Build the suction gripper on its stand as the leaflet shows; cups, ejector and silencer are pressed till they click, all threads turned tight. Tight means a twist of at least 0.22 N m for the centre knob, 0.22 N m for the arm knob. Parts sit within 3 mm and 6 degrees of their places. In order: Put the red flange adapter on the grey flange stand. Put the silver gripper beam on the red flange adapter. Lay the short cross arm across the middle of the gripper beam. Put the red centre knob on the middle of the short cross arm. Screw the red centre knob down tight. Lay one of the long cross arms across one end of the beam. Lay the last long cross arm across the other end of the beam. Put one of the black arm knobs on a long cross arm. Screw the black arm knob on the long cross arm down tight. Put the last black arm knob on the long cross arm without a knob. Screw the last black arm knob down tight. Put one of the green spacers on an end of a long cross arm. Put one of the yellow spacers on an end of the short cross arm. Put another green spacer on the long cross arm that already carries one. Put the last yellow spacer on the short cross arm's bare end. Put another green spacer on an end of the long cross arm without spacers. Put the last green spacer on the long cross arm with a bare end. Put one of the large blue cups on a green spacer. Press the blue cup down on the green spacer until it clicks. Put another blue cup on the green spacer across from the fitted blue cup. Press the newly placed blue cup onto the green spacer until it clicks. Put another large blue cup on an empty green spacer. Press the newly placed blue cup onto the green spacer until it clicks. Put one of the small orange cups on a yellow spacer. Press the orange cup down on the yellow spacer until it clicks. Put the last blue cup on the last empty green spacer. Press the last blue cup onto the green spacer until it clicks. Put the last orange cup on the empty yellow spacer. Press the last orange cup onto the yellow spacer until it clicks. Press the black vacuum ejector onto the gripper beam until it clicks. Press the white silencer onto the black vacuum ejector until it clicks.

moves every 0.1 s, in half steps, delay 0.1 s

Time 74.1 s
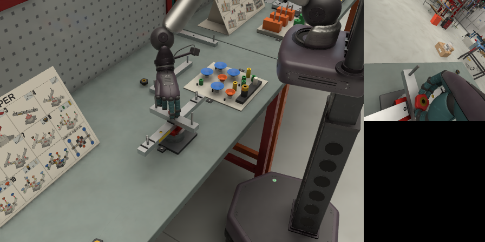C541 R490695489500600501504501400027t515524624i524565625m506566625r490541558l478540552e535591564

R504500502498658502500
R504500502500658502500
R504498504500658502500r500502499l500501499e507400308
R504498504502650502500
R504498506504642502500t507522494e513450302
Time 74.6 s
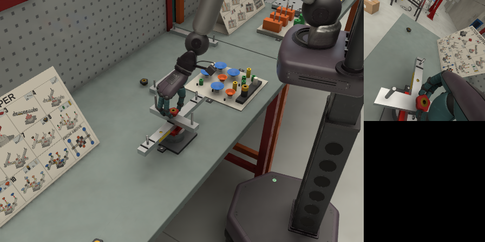C541 R490696489502600499420501439026t512523624i524564625m506566625r490542556l478541551e539570546

R504498506504634502500
R504498504504628502500e509494360
R504498502504628502500e495514405
R506498502504634500500
R506498500502644498500
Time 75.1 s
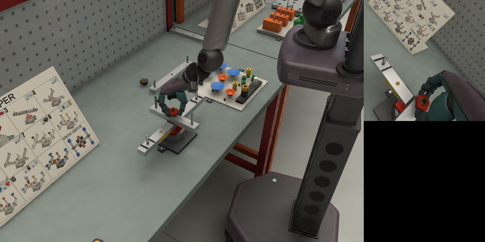C541 R490695490499600499404500527027t514523624i524564625m506565625r490543556l478542551e541564515

R508498499500650496500
R508498499500654496500
R508500497500656496500
R506500496500656496500
R506498496500658498500
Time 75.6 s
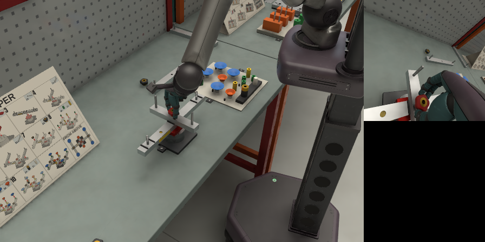C541 R490696490499600500471500596027t515523624i524564625m506565625r490543556l478542551e535574507

R504498496500654498500t504519495i499492497m500495498
R504498496500618498500t502508499i499496499m500498499
R502498496498572498500t500499500i500501500m500501500
Rt500497500i500502500m500502500
Rt500495500i500504500m500504500
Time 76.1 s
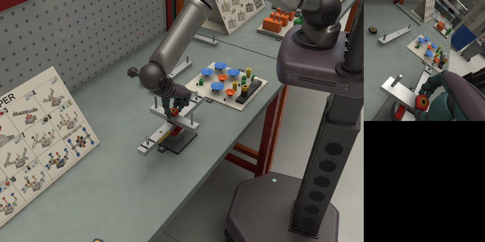C541 R491695490500600501557499582029t514522624i524565625m506566625r490543556l478542551e528586509

Rt501494500i500509500m500508500r500498504l500499503
Rt501498500i499510500
Ri500506500r500498507l501498506
R502500500500498500500i500501500l501499503
R504500502500462500500t500501500m501500500r500499504e509484485
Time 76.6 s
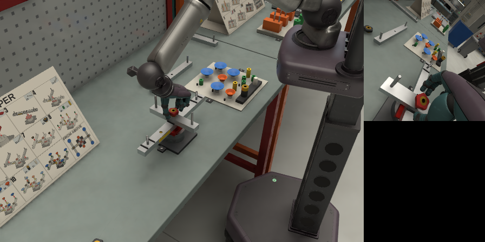C541 R491695490500600500561500579043t515518624i523576625m506575625r490541560l478540554e527587509

R504498502500418500500l500500502
R504498502500378502500r500500502
R502496500500358502500
R502496500500350500500r500500502l500500502
R502496500500346500500e544430505
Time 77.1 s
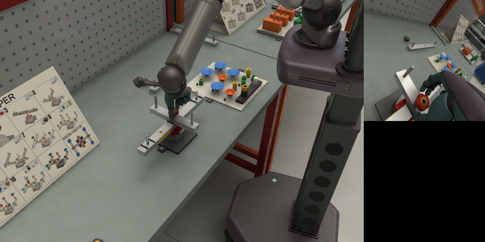C541 R490696490500600500513500599041t515518624i524575625m507575625r490540565l478540558e531580507

R502498500500344500500
R504498498500344500500l501499501
R506498498500350500500
R508498499500356500500
R510500499500360500500e511478589
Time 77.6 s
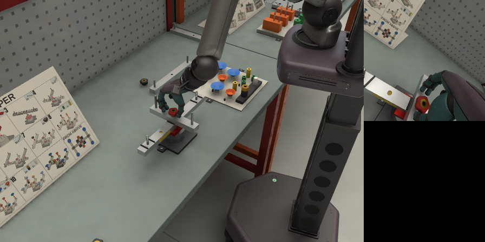C541 R489695490500600500415500553042t515518624i524575625m507575625r491540566l479539560e539567510

R512500501500362498500e500496628
R510500499500360498500e493514660
R508498501498354500500e494532682
R506496500498350502500e497556692
R504496504498348502500
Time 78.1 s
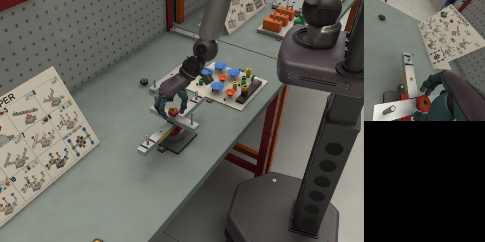C541 R490696489501600501408501461042t515518624i524575625m507575625r491540566l479539560e540566533

R501496508498346502500
R499496512498346502500
R499496512498346502500e477618590
R499496512498348502500e463614541
R499498510498348500500e448604492
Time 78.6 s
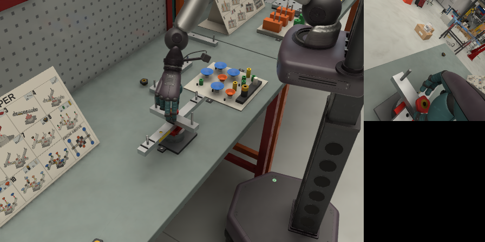C541 R491696489500600501488501401042t515518624i524575625m507575625r491540566l479539560e538583562

R500498506498346498500e439594453
R500498504498346498500
R502498504500346498500
R502498504500364498500
R502498502500406496500
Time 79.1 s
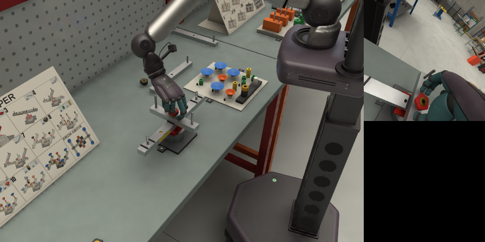C541 R491696489499600500579501439042t515518624i524575625m507575625r491540566l479539560e527600555

hold
hold
hold
hold
R502498500
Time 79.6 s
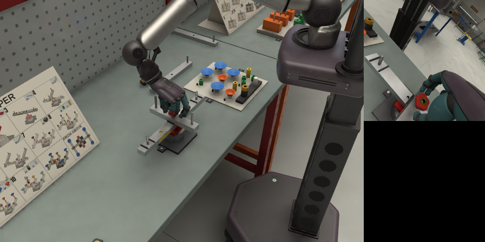C541 R491696490500600500594499466042t515518624i524575625m507575625r491540566l479539560e523604545

R502498500500498502500
R502498500500490502500
R502498500500482502500
R502498500500476500500
R502498500500476500500t500505500i500495500m500496500
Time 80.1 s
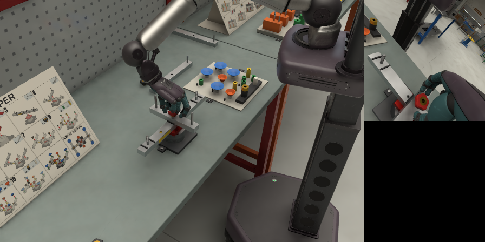C541 R490696489500600500596500472042t515518624i524575625m507575625r491540566l479539560e523604544

hold
Ri500495500m500495500
Rt500504500i500495500m500495500
Rt500504500i500495500
Rt500499500i500497500m500496500
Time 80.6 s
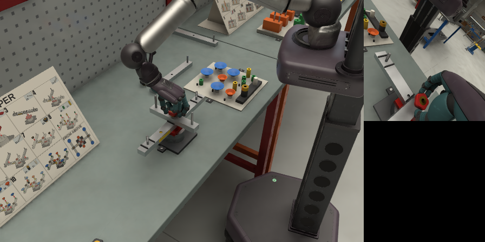C541 R490695489500600500598500480030t515523624i524569626m507568625r491540566l479539560e522604542

Ri500500499m500495500
Rm500498500
Rt500509499i499495499m500498499r499500499l500500499
Rt501516497i499491499m499495498r500500497l500500497
R502498502500518500500t501514497
R502498502500562500500t501515496i499491498m499493497r500500497l501500497
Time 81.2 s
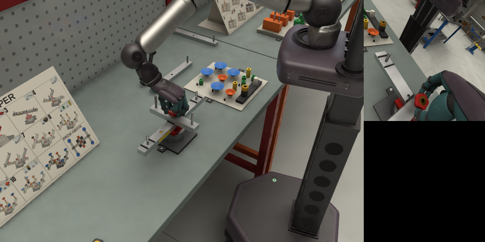C541 R490695489500600500598500480028t515524624i524568625m506566625r490540565l479539559e522604542

R502498502500606500500r500500497l501501497
R502498502500638500500i498490497r500500497
R502498502500652500500t502517495i498490497r500500497l500500498
R502498502498658500500t503519495i498489497m500492497r500500497l500500498
R502498502498660500500t503521494i498489497l500500498
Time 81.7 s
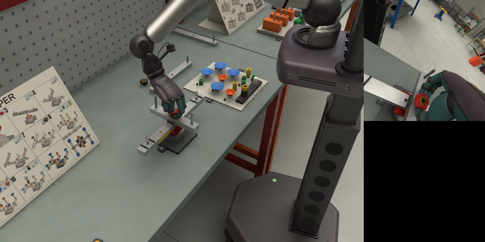C541 R490696489500600501566501425026t514525624i524567625m506565624r491540560l479540554e528599555

R502498500498660500500r500501498l500501498
R504498500498660500500
R504498500498660502500t504522494r499501499l500501499
R504498500500658502500
R504498500500658502500m500494498r499501499l500501499e509392338
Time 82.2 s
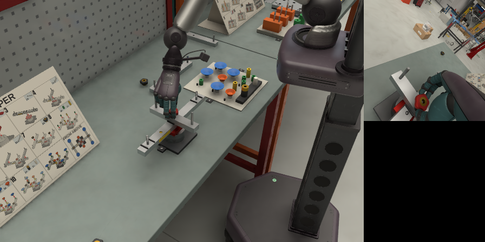C541 R490696489501600500465501406026t513524624i524565625m506564624r490540558l479540552e538581561

R504498502502656502500
R504498504502650502500e508434298
R504498504504642504500t508522494r500502499
R504498502504636502500e513482333
R504498502504634502500e504502372
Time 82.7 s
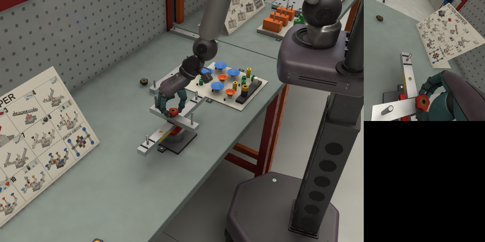C541 R490696489501600498404501473026t511524624i523565625m506565624r490541557l478541551e540565528

R504498500504638500500
R504498498502644500500e479538432
R506498498502652498500
R506498496500656498500
R506498496500658496500
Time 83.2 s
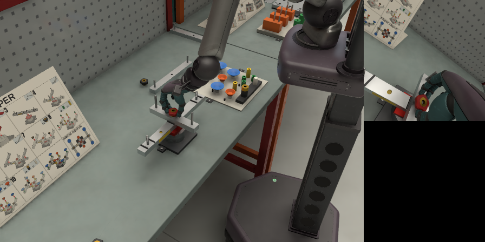C541 R490696490499600499428500570026t513523624i523565625m506564624r490543556l478541551e538568510

R504498496500658496500t507523493
R504498494500658498500
R504498494500658498500
R502498496500634498500t503512498i499495499m500497499
R500498498498588498500t499499500i500499500m500499500
